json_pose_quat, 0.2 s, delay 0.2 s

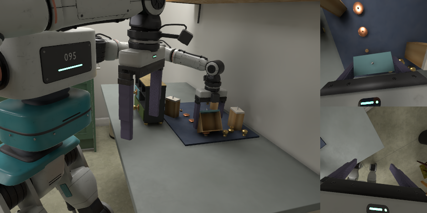R 429 -97 260, 0 0 -100, 0 -100 0, 128. L 491 450 38, -1 0 -100, 77 64 -1, 100. Base. Camera 652 -564 497, -33 87 -36, 92 38 6
{"right": {"position": [0.429, -0.097, 0.260], "rotation": [0.001, -1.000, 0.000, -0.001], "gripper": 0.128}, "left": {"position": [0.491, 0.450, 0.038], "rotation": [0.002, -0.424, -0.906, 0.002], "gripper": 0.100}, "base": [0.000, 0.000, 0.000]}

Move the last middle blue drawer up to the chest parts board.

{"right": {"position": [0.430, -0.097, 0.260]}, "left": {"position": [0.434, 0.494, 0.046], "rotation": [0.004, -0.389, -0.921, 0.001], "gripper": 0.091}}
